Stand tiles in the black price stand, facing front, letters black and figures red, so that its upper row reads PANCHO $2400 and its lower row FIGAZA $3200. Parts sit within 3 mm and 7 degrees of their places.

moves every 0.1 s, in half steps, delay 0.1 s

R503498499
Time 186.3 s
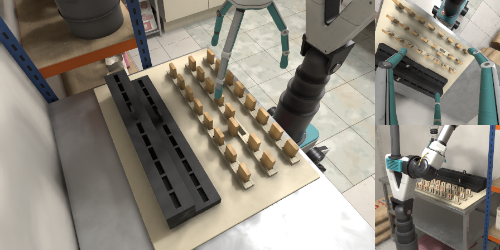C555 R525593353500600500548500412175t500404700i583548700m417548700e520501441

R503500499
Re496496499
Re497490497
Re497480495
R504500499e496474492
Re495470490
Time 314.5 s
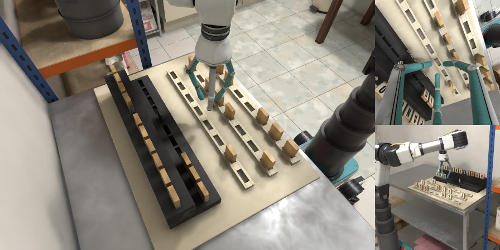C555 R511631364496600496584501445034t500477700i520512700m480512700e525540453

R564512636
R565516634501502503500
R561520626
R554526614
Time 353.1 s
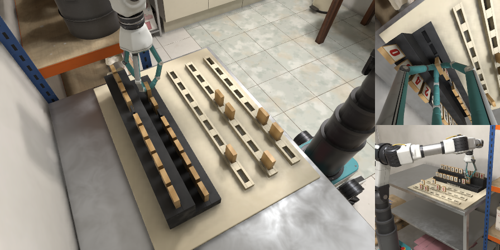C555 R464635380497600494585499447007t500492697i513508699m495499697e523547452

hold
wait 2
R503500499500498500500
R504504499500494500500
R506508500500492500500
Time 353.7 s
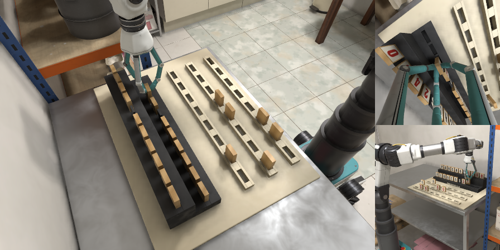C555 R464636380497600494585500447007t500492697i513508699m495499697e523548452

R506510500m513500496
R504512499
R503512499
R503512499
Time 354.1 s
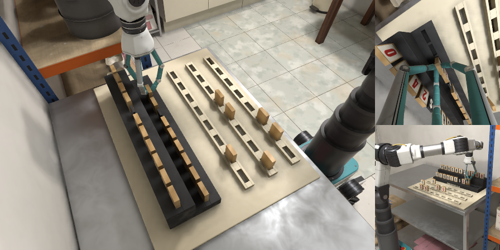C555 R464638380497600494586499450007t500492697i513508699m495499697e523549452

R503512499
R503512499
hold
R503504499
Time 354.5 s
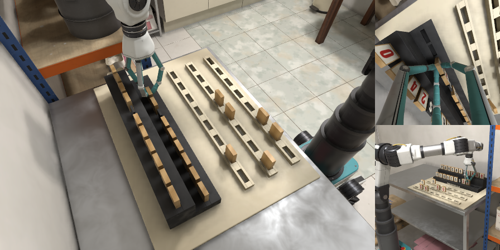C555 R464640380497600494586499450007t500492697i513508699m495499697e523550452

hold
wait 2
Rt500507498i486489494m510500497
Rt500503499i494496498m504500499
R503500499t500499500i501500500m499500500
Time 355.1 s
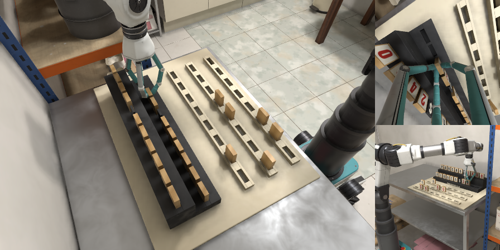C555 R464641380497600494586499450007t500491697i513508700m495499697e523550452

Rt500499500i501500500m499501500
R503498499t500498500i501501500m499501500
R503492499t500498500i501501500m498501500
R504470499t500494500i504502499m494504500
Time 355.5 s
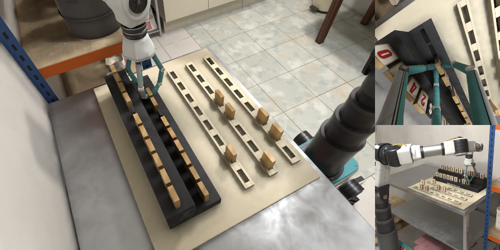C555 R464641380497600494586499450011t500489697i516509700m493500697e523550452

R511448497t500490501i506503499m488509501
R534430492t500491502i504502500m489509502
R564426485501502503500m493507502e515462526
R598444476t500497501e516462528
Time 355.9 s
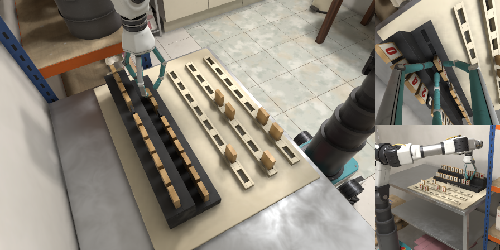C555 R466635380497600494586499450031t500479699i521512699m481509699e523548453

R622464472501504503500
R640488469502504501500
R645502466502504501500
R649510466502504501500
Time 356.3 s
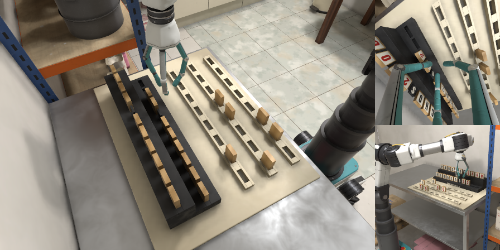C555 R484629375495600495585501448034t500477700i521512700m480511699e526542457

R649514467502504501500
R649516467502504501500
R647518467502504501500e496490486
R638524468502504501500
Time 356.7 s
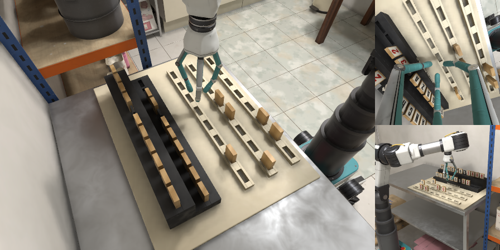C555 R506632370494600496584503446034t500477700i521512700m480511699e527541459

R624530472502504501500
R592538481
R559540487
R530530493
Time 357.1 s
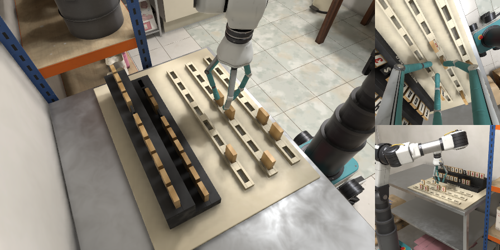C555 R523637366493600497583504445034t500477700i521512700m480511699e525540454

R514518496
hold
hold
hold
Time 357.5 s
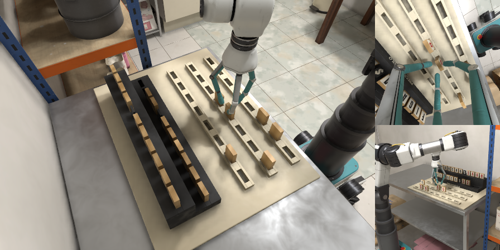C555 R525640365493600497583504445034t500477700i521512700m480511699e524541452

hold
R502510501t500505500i496497500m504498500
R502522501500502500500
R502526501t500505500i495497500m504498500
R501522498t500505500i495498500m504498500
Rt500505500i495498500m504498500
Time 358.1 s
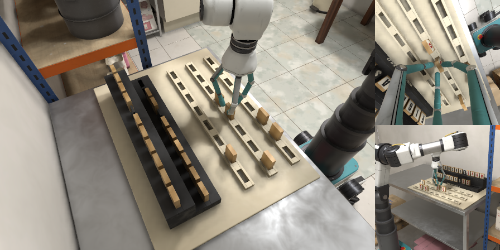C555 R525643365494600497583504444024t500482700i517509700m484509699e524543452

R501506496t500505500i495498500m504498500
Rt500505500i500499500m504498500
R499500497t500499500m504498500
Rt500499500m504498500
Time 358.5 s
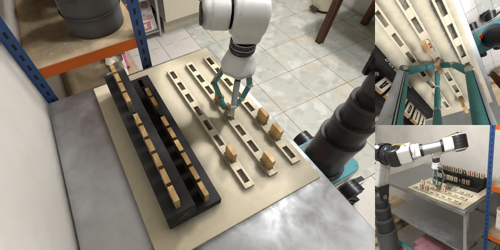C555 R525644365494600497583504444015t500488700i514508700m488507699e524543451

R499498497m505498500
Rt500503499i496498499m503499499
Rt500508497i489494496m508496496
R503494499t500513495i482491493m514492493
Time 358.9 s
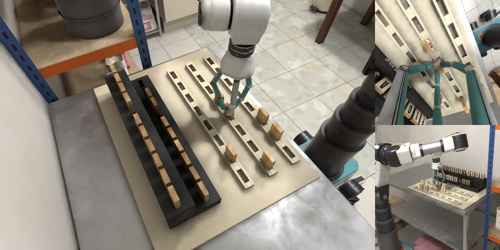C555 R525644365494600497583504444014t500487700i515508700m491504700e523544451

R503488499t500512495i480490492m516492493
R501468498
R497444501i481488492e510476514
R484414505t500509497e516468528
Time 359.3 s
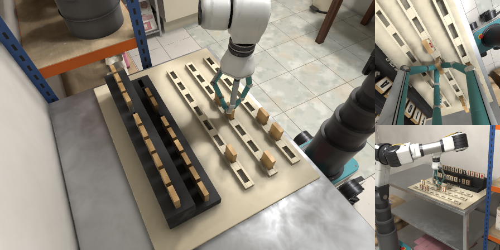C555 R525643365494600497583504444007t500492697i514509700m495500697e524543451

R464394514e522462536
R438390522500498500500i482488492m513496495
R416398532499498497500
R397414541
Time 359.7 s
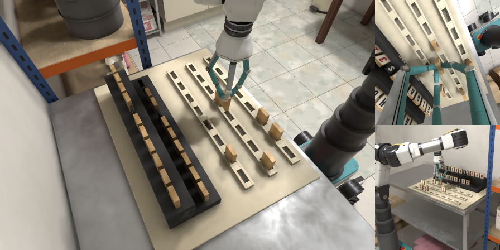C555 R520630367493600497583504444006t500493697i513509700m495500697e526538455

R383428545499498497500
R376436547498498499500i483487493
R374442548m513497495
R374444548498498499500e507498513
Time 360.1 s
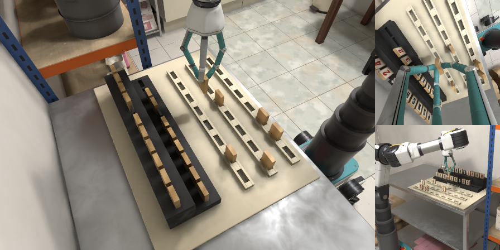C555 R503618373495600496583502445006t500492697i513509700m495500697e529537462

R374444548e502494501
R371448549498496499500e498496493
R372456547e493498483
R378484547
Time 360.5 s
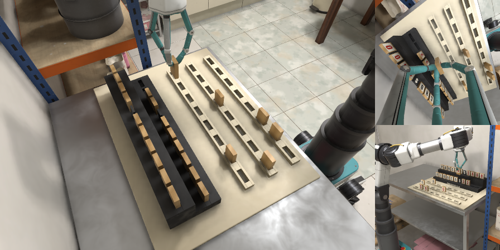C555 R483610381496600495584500446006t500492697i513509700m495500697e530536462

R388518542499498502500
R411564535499498502500
R433598525
R457620516
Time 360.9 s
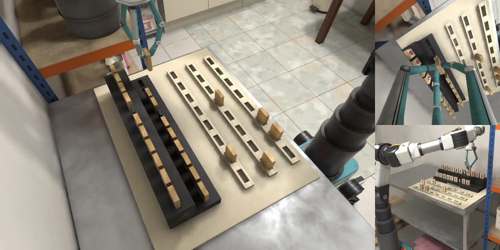C555 R465610388497600494585499447006t500492697i513509700m495500697e528538459

R475624511
R490610505
R497586503
R502554501
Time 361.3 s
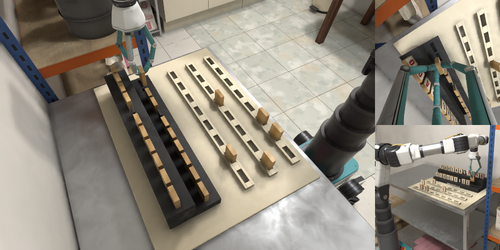C555 R459629390497600494585499448006t500492697i513509700m495500697e525546457

hold
hold
hold
hold
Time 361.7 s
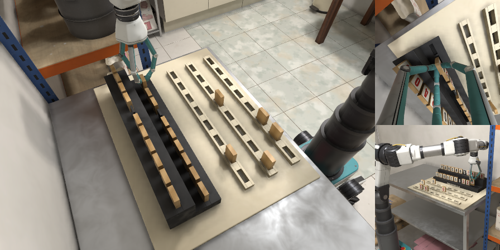C555 R459636390496600494585500448006t500492697i513509700m495500697e525549457

hold
R504500499
R504504499500498500500
R504508499e499504497
R504512499e497502495
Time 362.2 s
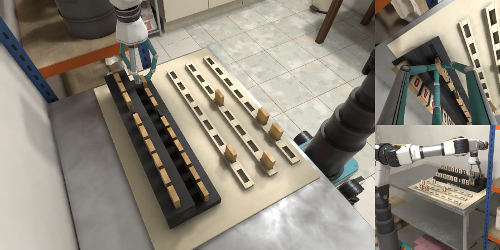C555 R459637390496600494585500448006t500492697i513509700m495500697e525549457

R504512499
R503512499
R503512499i483486492m513498495
R502514501
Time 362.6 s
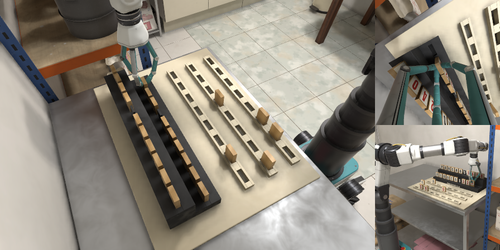C555 R460639390497600494586500448006t500492697i514508700m495500697e525549457

R502512501
R504508499
hold
R504500499
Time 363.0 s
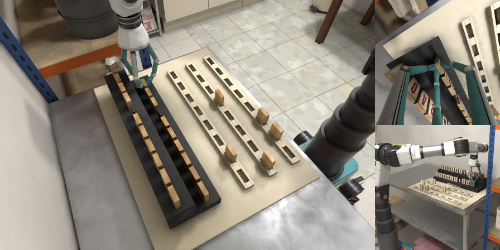C555 R459641390497600494586500448006t500492697i514508700m495500697e525550457

hold
Ri482488492
hold
Rt500508497i485491494m510499496
R501500498t500503499i494496498m504500499
Rt500499500i501500500m499500500
Ri501500500m499500500
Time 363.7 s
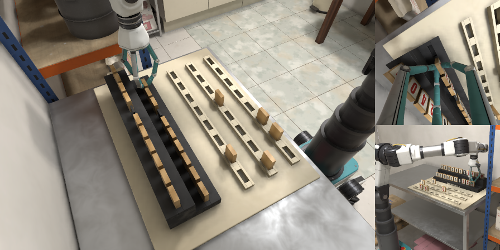C555 R460641390497600494586500448007t500492697i514508700m495500697e525550457

Rt500498500i501500500m499501500
R503496499t500498500i501501500m499501500
R503492499t500494500i504502499m495504500
R504474499t500489501i507504499m488509501
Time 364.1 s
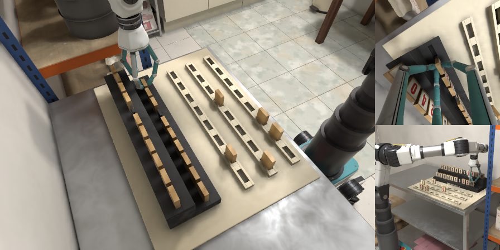C555 R459641390497600494586500448011t500490697i516509700m493501697e525550456

R509450499t500490502i505503500m489509502
R529432495i501501501m492506502
R556426490t500497501i498499500
R589442484502502501500
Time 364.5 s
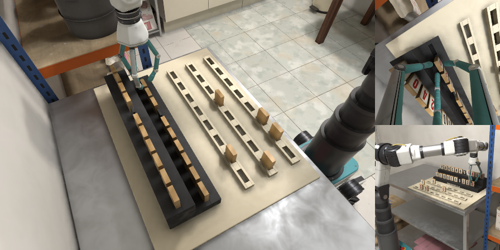C555 R460636390496600493586500448033t500478699i522513700m481510699e525548458

R616462478m499501500
R636486476504504501500
R643500474e521490538
R646510475502504501500
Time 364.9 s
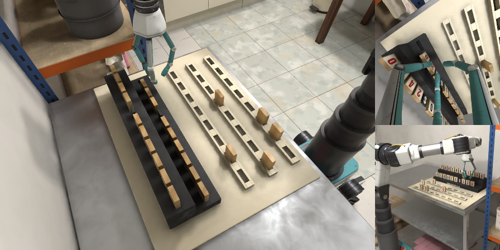C555 R475629387495600494585501447034t500477700i520512699m480511699e529544464

R646512475502504501500
R646516475
R644518474502502501500
R634524475502502501500
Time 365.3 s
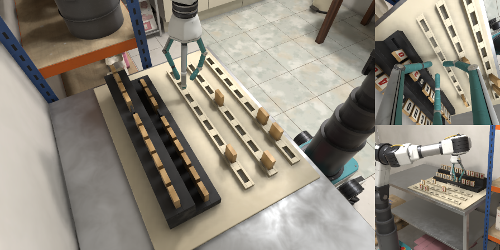C555 R496631383494600496584503446034t500477700i520512699m480512699e531543468

R620530479e499500497
R591536485503502499500
R557540491
R531532495
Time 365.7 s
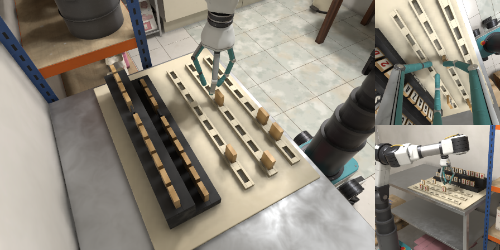C555 R515636380493600497583504445034t500477700i520512699m480512699e531543468

hold
hold
hold
hold
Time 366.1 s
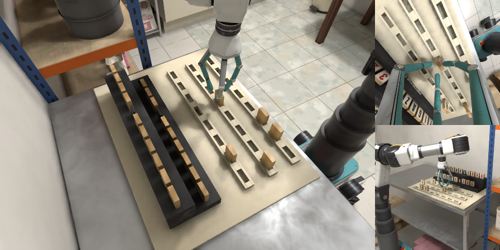C555 R518640379494600497583504445034t500477700i520512699m480512699e530544466

hold
R503510499500502500500t500505500i496498500m504498500
R503522499
R503526499t500505500i496498500m504498500
R503522499t500505500i496498500m504498500
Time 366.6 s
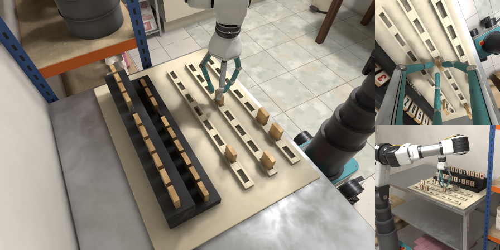C555 R518642379494600497583503444026t500482700i517510699m483510699e530545466

R503512499t500505500i496498500m504498500
Rt500505500i496498500m504498500
R501502498t500505500i500499500m504498500
R499500497t500499500m504498500
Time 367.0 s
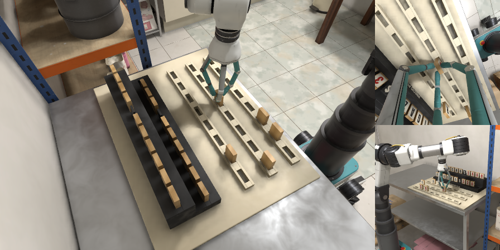C555 R518644379494600497583503444016t500487700i514508700m487507699e529546466

Rt500498500m504498500
R499498497t500498500i499500500m504498500
Rt500504499i496498499m503498499
Rt500509497i489494496m509495496
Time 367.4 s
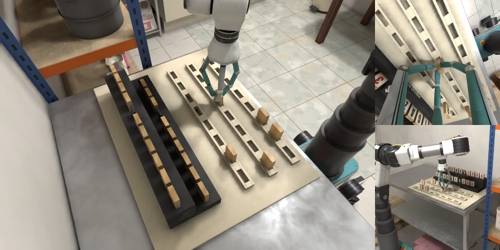C555 R518644379494600497583503444015t500486700i515508700m491505700e529546465

R503494499t500513495i483491493m514492493
R503488499t500512495i482490492m515493493
R500466500i482489493
R493440502
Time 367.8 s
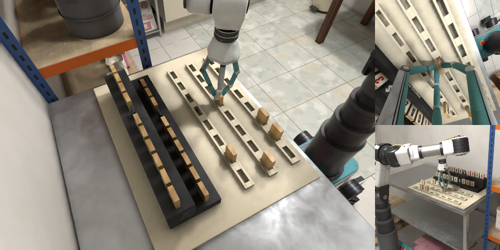C555 R518644379494600497583503444007t500493697i514509699m495500697e529546465

R470416507497500501500t500509497i483489493
R442402517e523474533
R411408528498498499500
R387420538
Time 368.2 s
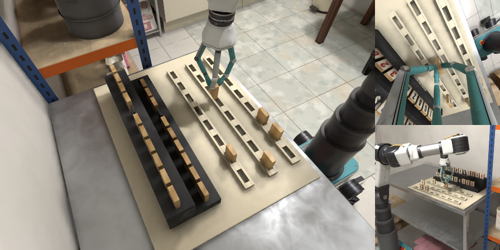C555 R512632380494600497583503444006t500493697i513509699m495500697e531543468

R371434543498496499500
R364440545
R362442544498496499500
R362442544
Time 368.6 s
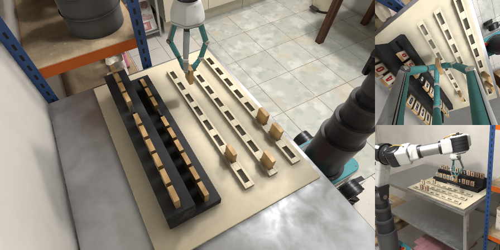C555 R493622387495600495584502445006t500493697i513509699m495500697e533541471

R362442544498496499500
R364444545i483487493m512497495e485486468
R373454542
R387470538499498502500
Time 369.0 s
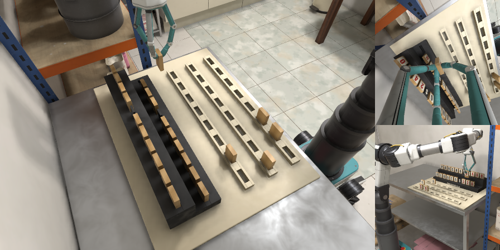C555 R472614394497600494585500447006t500493697i513509699m495500697e532540468

R409514530499498502500
R430558524
R453600517
R472620510
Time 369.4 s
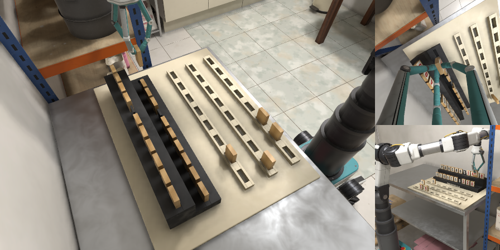C555 R457616399497600494585499448006t500493697i513509699m495500697e529541462

R488614505
R497594503
R501560503
R501532503
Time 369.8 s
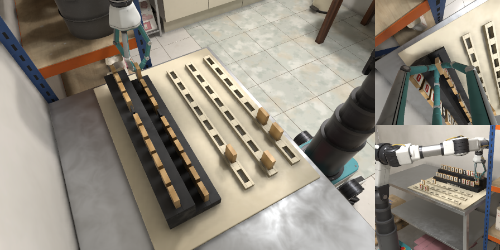C555 R455633400496600494585500448006t500493697i513509699m495500697e527548460

hold
hold
R502500501
Rm512498496
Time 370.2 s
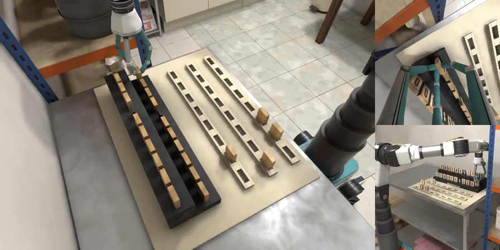C555 R454636400496600494585500448006t500493697i513509699m495500697e526550460

hold
R503502503
R503506503
R503510503
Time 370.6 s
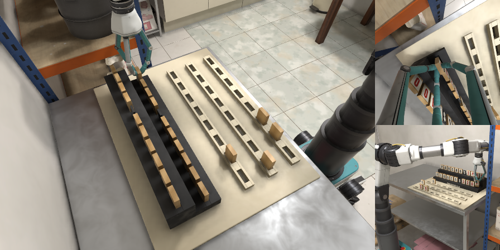C555 R454636400496600494585500448006t500493697i513509699m495500697e526550461

R503512503
R501514503
R501514503
R501514503
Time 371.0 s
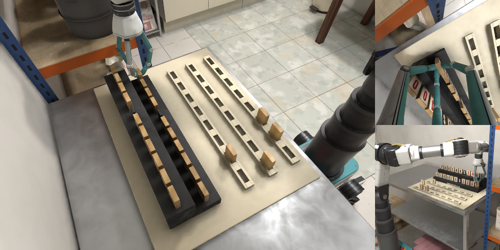C555 R455638400496600494585500448006t500493697i514509699m495500697e526551461

R502514501
R502512501
R502508501
hold
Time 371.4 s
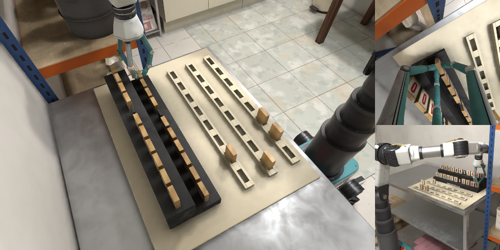C555 R455641400496600494585500448006t500493697i514509699m495500697e526551461

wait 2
R500500500t500505499i490493496m507499498
Rt500501500i499499500m501500500
Rt500499500i501500500m499500500
R500500500t500498500i501500500m499501500
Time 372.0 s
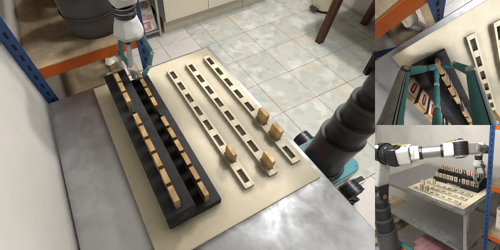C555 R455641400496600494585500448008t500492698i515510700m494501697e526552460

Rt500498500i501501500m498501500
R500492500t500498500i502501500m498502500
R500470500t500491501i507504500m490507501
R502442501t500484501i511506500m485511502
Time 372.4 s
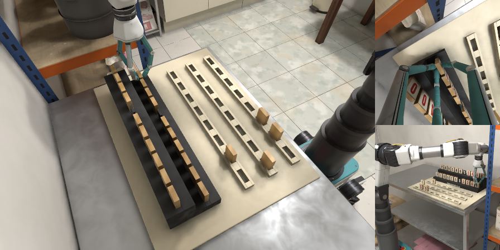C555 R455641400496600494585500448014t500489698i517511700m492502697e526552460

R513404498t500480501i514507500m482512502
R532380500t500482501i513507500m484510501e517448520
R564378495i507504499m490507500
R595394490i501501500m495504500
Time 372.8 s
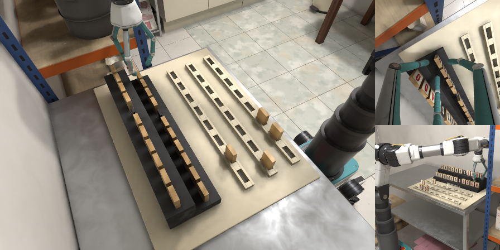C555 R456628400496600494585500448059t500465700i533519700m471516699e527548462

R626424486i499499500
R643450485
R650472483m499500500
R647486486
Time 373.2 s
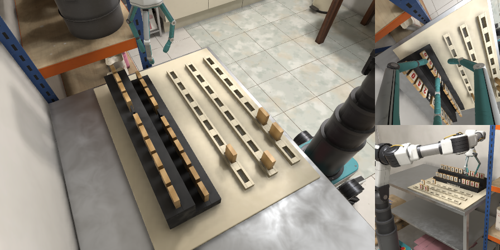C555 R474617398495600494585501448063t500463700i533519700m468519699e533542471

R626494487
R600498490
R565498493
hold
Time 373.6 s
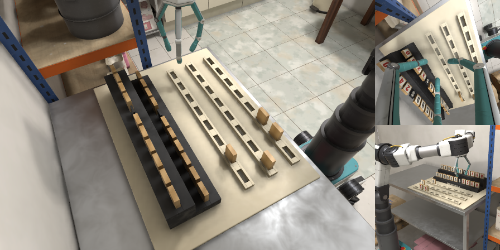C555 R492616396495600494585501448063t500463700i533519700m467519699e538543478

hold
hold
hold
hold
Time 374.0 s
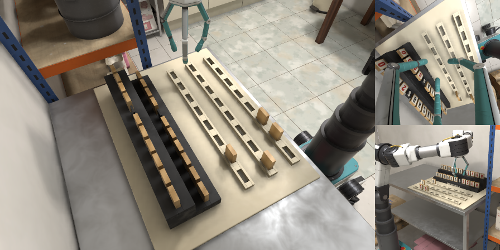C555 R495616396496600494585500448063t500463700i533519700m467519699e539543480

hold
hold
hold
hold
